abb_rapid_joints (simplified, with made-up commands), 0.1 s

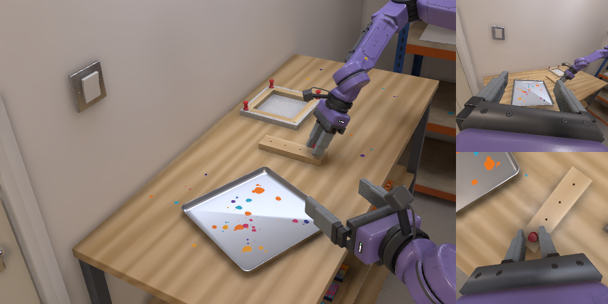R joints 88 54 71 118 42 64 31, 500 -145 42, 38 19 -91, 44 -90 0, 30. L joints 123 114 60 112 -4 -62 114, 459 380 300, 60 -80 -7, -80 -60 -5, 94. Torso joints 785. Base. Camera 503 1014 819, 17 -81 -56, -98 -17 -5
T_ROB_R: MoveAbsJ [88.1,53.6,71.4,117.7,42.5,64.1,31.4], v10, fine, tool0;
T_ROB_R: g_MoveTo 29.6;
T_ROB_L: MoveAbsJ [123.1,113.8,60.3,111.9,-4.2,-61.9,114.1], v10, fine, tool0;
T_ROB_L: g_MoveTo 94.0;
Set_torso [785.1];
Set_base [0.0,0.0,0.0];

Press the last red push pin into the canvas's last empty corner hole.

T_ROB_R: MoveAbsJ [88.2,53.6,71.4,117.7,42.5,64.1,31.4], v20, fine, tool0;
T_ROB_R: g_MoveTo 0.0;
